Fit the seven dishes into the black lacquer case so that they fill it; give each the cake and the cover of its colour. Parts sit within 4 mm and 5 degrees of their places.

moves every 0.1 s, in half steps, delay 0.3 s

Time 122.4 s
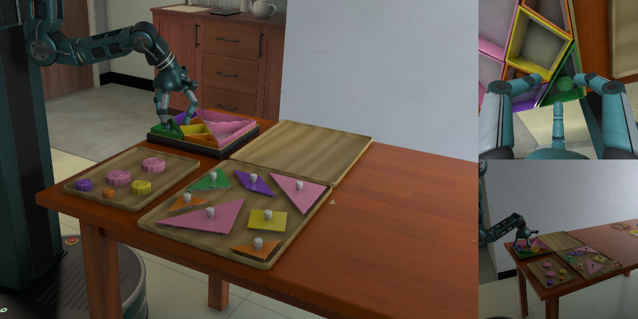C524 R454622582500600500404500471060t500460652i533519652m468519652e372574583

hold
hold
hold
R500498494502500501500t500494500i505503500m495503501
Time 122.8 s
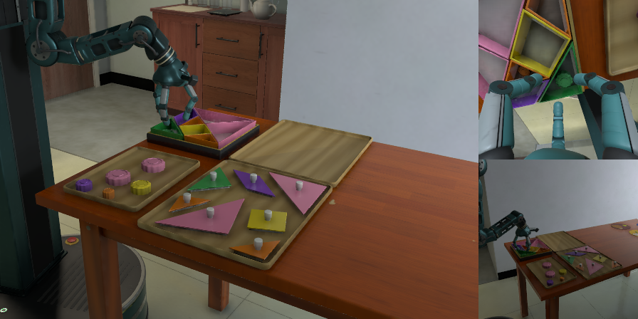C524 R454619582500600500404500471060t500462652i533519653m467519652e373575583

R500498483503500503500t500491500i508505500m492505501
R496500458509500510500
R493502432515500516500
R491502407520500522500
R490502392522500527500
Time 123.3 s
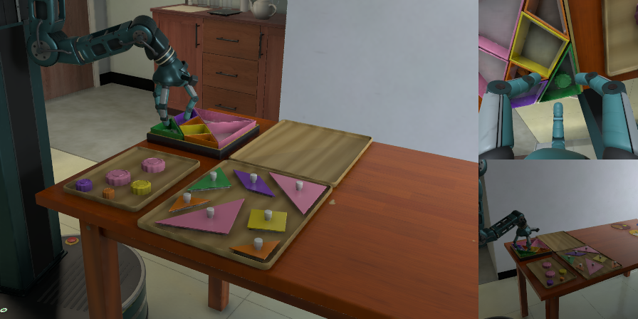C524 R454618581499600501404499471068t500457652i536521653m463521653e374575583

R488502385524500528500
R488502385524500528500
R487502393522498527500
R488504402519498524500
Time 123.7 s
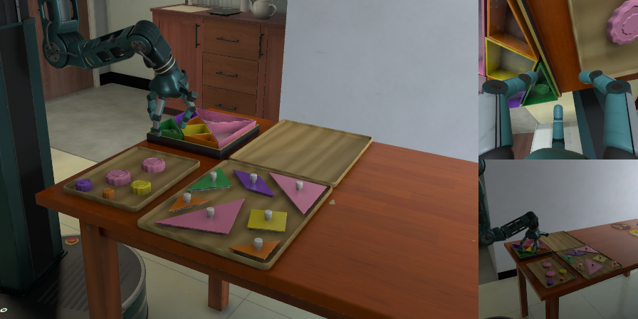C524 R451619563484597516405489470077t500453652i541523653m459524653e387575579

R490508426513500517500
R495512456509500512500
R497512480
R500508494499500502500
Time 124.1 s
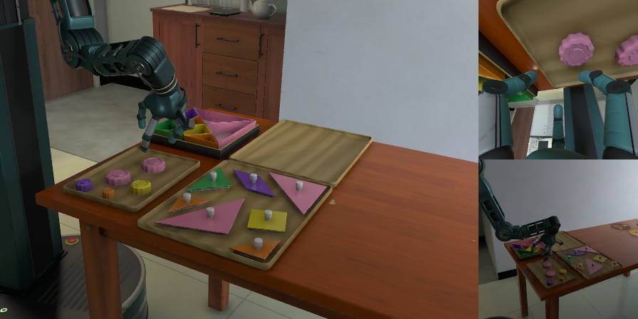C524 R448619542468589531408478467077t500453652i541524653m459524653e404569561

R500504500
hold
hold
R500504500
